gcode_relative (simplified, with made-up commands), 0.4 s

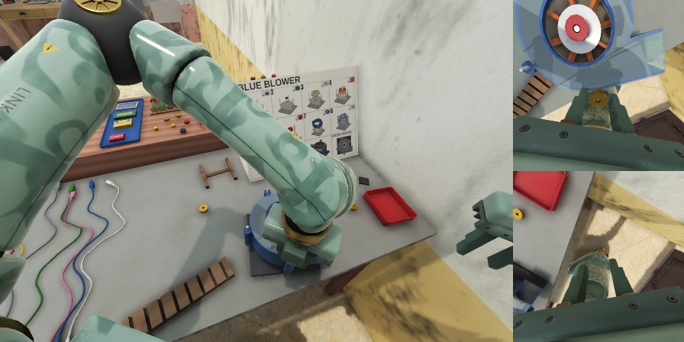R 390 -321 175, 0 0 -100, -30 -95 0, 34. L 318 -8 133, 0 0 -100, -16 -99 -1, 34. Base. Head 15 46. Camera 155 20 526, 67 18 -72, 26 -97 0

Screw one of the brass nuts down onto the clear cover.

T2 G91 G1 X-0.7 Y0.5 Z-0.1 A0.1 B0.0 C-11.2 S0.0
